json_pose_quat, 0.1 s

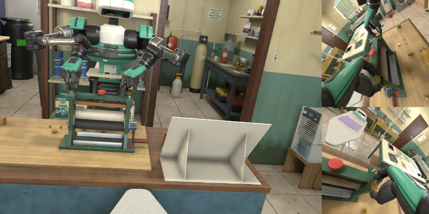R 545 -130 278, 1 0 -100, 96 -29 1, 19, tips 15 29 124, 23 64 125, 6 62 125, -10 40 57, -22 41 52. L 543 120 280, 1 1 -100, -42 91 0, 20, tips 16 -28 124, 24 -63 125, 6 -64 125, -10 -42 57, -22 -41 52. Base. Camera 1789 89 630, -94 14 -31, 11 99 12
{"right": {"position": [0.545, -0.130, 0.278], "rotation": [0.003, 0.803, 0.596, 0.004], "gripper": 0.019, "thumb": [0.015, 0.029, 0.124], "index": [0.023, 0.064, 0.125], "middle": [0.006, 0.062, 0.125], "ring": [-0.010, 0.040, 0.057], "little": [-0.022, 0.041, 0.052]}, "left": {"position": [0.543, 0.120, 0.280], "rotation": [0.003, -0.215, 0.977, 0.002], "gripper": 0.020, "thumb": [0.016, -0.028, 0.124], "index": [0.024, -0.063, 0.125], "middle": [0.006, -0.064, 0.125], "ring": [-0.010, -0.042, 0.057], "little": [-0.022, -0.041, 0.052]}, "base": [0.000, 0.000, 0.000]}

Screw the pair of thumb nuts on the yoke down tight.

{"right": {"position": [0.547, -0.128, 0.280], "rotation": [0.004, 0.892, 0.453, 0.003], "gripper": 0.005, "thumb": [0.015, 0.034, 0.123], "index": [0.023, 0.063, 0.125], "middle": [0.006, 0.061, 0.124], "ring": [-0.010, 0.040, 0.058], "little": [-0.021, 0.041, 0.052]}, "left": {"position": [0.546, 0.121, 0.280], "rotation": [0.001, -0.046, 0.999, -0.002], "gripper": 0.017, "thumb": [0.015, -0.030, 0.124], "little": [-0.021, -0.041, 0.052]}}
